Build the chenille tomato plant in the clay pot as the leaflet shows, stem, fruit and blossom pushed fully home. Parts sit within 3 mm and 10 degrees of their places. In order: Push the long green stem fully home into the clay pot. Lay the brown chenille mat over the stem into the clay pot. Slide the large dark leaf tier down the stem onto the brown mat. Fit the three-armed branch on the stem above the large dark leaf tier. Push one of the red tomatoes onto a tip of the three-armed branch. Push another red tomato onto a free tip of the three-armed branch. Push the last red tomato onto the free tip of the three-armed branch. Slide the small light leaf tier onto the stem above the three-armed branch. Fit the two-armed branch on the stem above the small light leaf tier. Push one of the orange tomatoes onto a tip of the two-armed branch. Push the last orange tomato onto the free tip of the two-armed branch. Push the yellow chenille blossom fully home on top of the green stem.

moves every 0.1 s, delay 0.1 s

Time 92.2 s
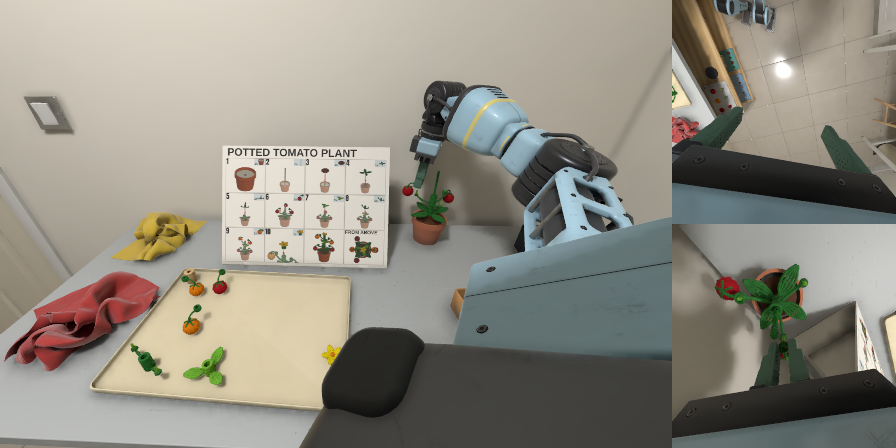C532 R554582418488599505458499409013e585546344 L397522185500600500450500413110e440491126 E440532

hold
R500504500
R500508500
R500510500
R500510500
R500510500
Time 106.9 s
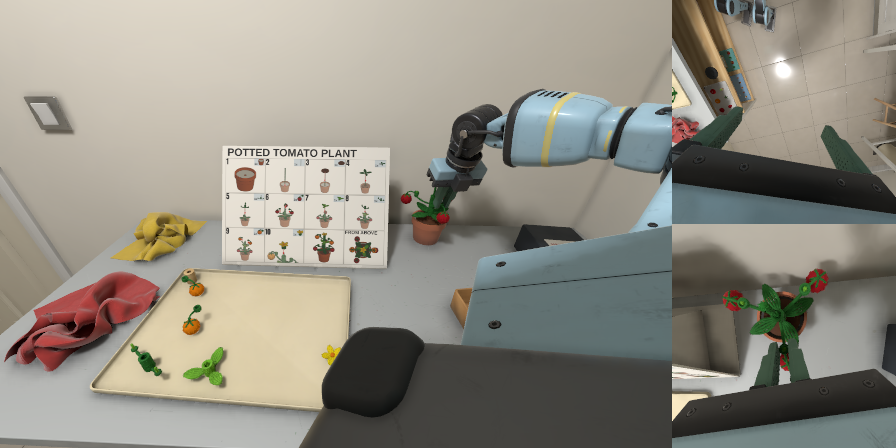C532 R566588401495595530599502511013e608528318 L397522185500600500450500413110e440491125 E440532

R500499500
hold
hold
R500501500
R500502500
hold
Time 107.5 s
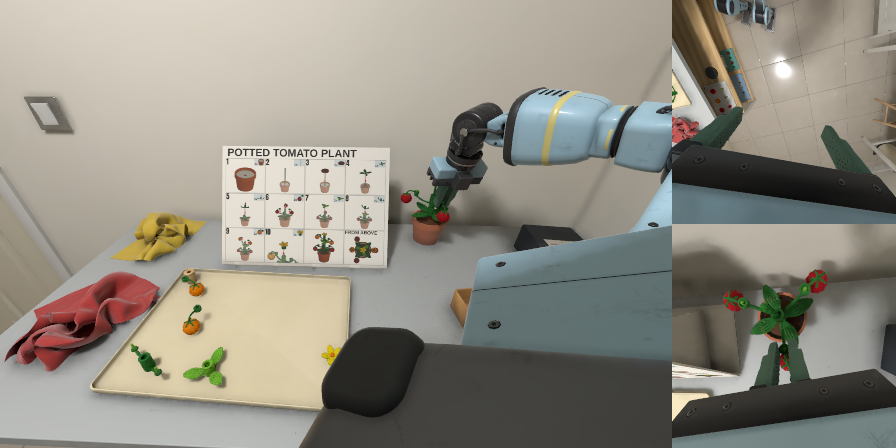C532 R566588402495595531599502511013e608528319 L397522185500600500450500413110e440491126 E440532

R500501501500500500511
Re500503501
R500500500
hold
hold
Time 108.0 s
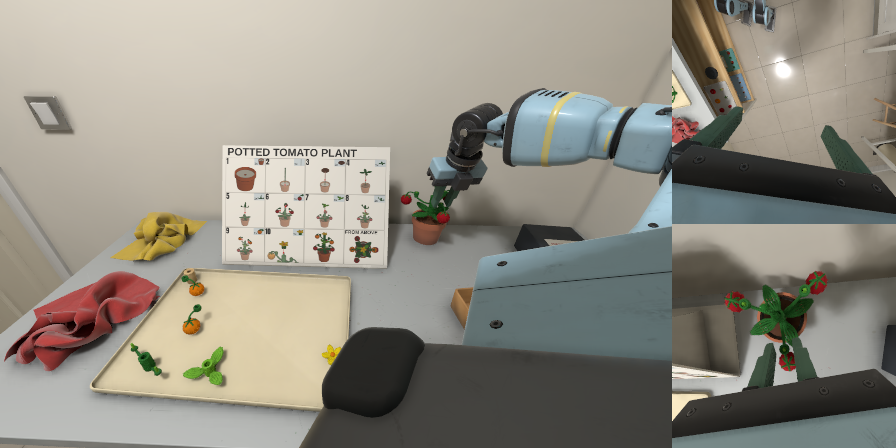C532 R566588402495595531599502511024e608528319 L397522185500600500450500413110e440491126 E440532

hold
R500495498
R498489495
R490484489501500500500
R479483483501499500500
R467487478502498500500e500495497
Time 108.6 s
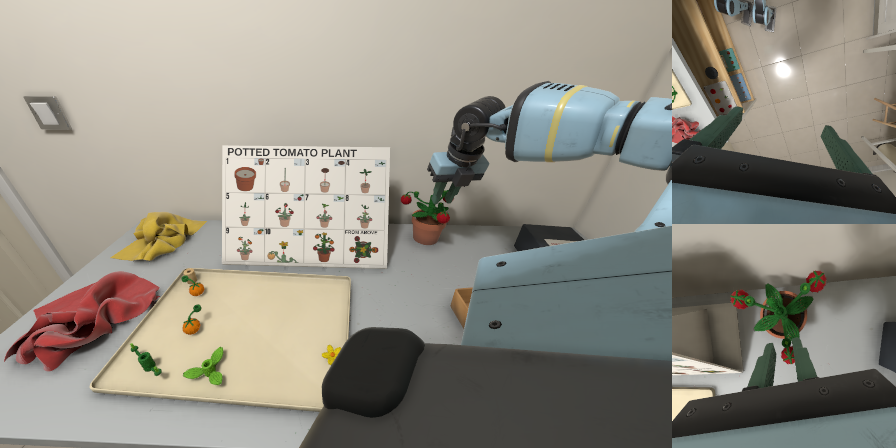C532 R564584399495595531599502511024e609527317 L397522185500600500450500413110e440491126 E440532

R459493475503497500503e499498501
R454498475503497501500e496500506
R453501476503497501500
R453506478503497501500
R452509479503497501500
